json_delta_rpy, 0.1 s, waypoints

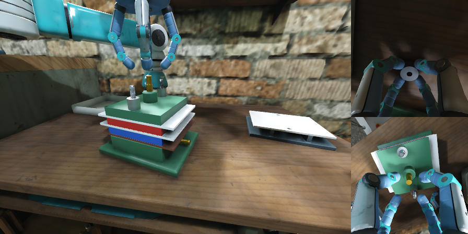R 413 109 172, 0 0 -100, 95 30 0, 43, tips 0 -29 123, 29 0 123, 0 28 123, -29 0 123. L 598 162 20, 0 1 -100, 87 -49 -1, 26, tips 0 20 122, 20 0 122, 0 -20 122, -20 0 122. Base. Head 10 22. Camera 171 16 170, 91 16 -37, 18 -98 0

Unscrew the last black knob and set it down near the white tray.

{"right": {"position": {"x": 0.3, "y": -0.9, "z": 0.1}, "rotation": {"roll": 0.3, "pitch": -0.2, "yaw": 0.1}, "grip": 0.35, "thumb": {"thumb_x": 0.0, "thumb_y": -0.2, "thumb_z": 0.1}, "index": {"index_x": 0.3, "index_y": 0.0, "index_z": 0.1}, "middle": {"middle_x": 0.0, "middle_y": 0.1, "middle_z": -0.3}, "ring": {"ring_x": -0.5, "ring_y": 0.0, "ring_z": -0.3}}, "left": {"position": {"x": -0.2, "y": -0.2, "z": -1.2}, "rotation": {"roll": 0.0, "pitch": 0.1, "yaw": 0.1}, "grip": 0.27, "thumb": {"thumb_x": 0.0, "thumb_y": 6.0, "thumb_z": 0.0}, "index": {"index_x": 6.0, "index_y": 0.0, "index_z": 0.0}, "middle": {"middle_x": 0.0, "middle_y": -5.5, "middle_z": 0.0}, "ring": {"ring_x": -5.5, "ring_y": 0.0, "ring_z": 0.0}}, "base": {"forward": 0.7, "left": 0.0, "turn_left": 0.0}}
